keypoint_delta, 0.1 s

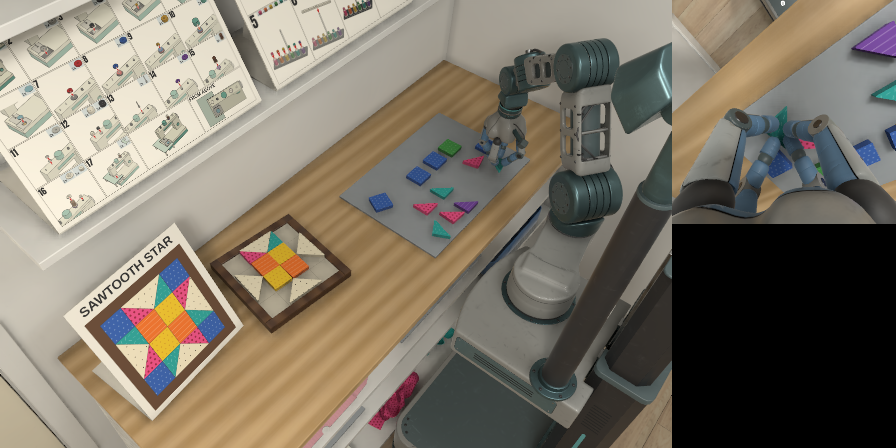R 437 1168 1240, 0 100 0, -85 0 53, 15, tips 0 -22 157, 12 0 157, 0 12 157, -20 0 157. Base. Camera 1229, 0 76 65, 100 1 0

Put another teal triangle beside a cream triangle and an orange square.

R460497477488501510511501492t500501500i497500499m500496498r503500499
